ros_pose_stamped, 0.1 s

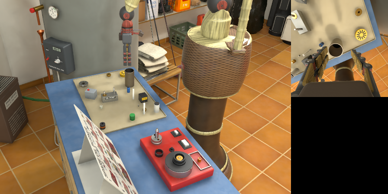R 529 -51 174, 0 1 -100, -16 -99 -1, 68. Base. Camera 685 1513 997, -14 -81 -57, -99 15 2
pose: {position: {x: 0.5285, y: -0.0509, z: 0.1742}, orientation: {x: -0.997, y: 0.080, z: 0.002, w: 0.006}}
gripper: {position: 0.0677}
base: {forward: 0.0000, left: 0.0000, turn_left: 0.000}

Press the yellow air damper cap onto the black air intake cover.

pose: {position: {x: 0.5370, y: -0.1072, z: 0.1608}, orientation: {x: -0.996, y: 0.090, z: 0.000, w: -0.001}}
base: {forward: 0.0001, left: 0.0000, turn_left: 0.000}
